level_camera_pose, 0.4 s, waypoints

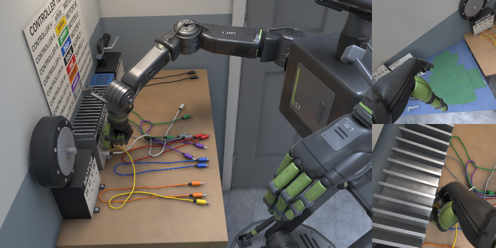R -266 729 784, -36 81 -46, 13 53 84, 1, tips 15 35 105, 18 57 107, 7 45 63, -10 43 56, -22 42 51. L 171 402 335, 0 100 0, 96 0 26, 96, tips 15 12 123, 21 -106 124, 4 -106 125, -13 -107 122, -28 -104 102. Base. Camera 1634, -1 63 78, 100 2 0
R434682446464581454513553584001t500500500i500500500m500500500r500500500l500500500 L543600334500600500596500526096t500500500i500500500m500500500r500500500l500500500 B500500500

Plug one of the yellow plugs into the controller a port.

R433682446464580452508554584000t506519489i505480486r500501500 L542601334500600500596500526096
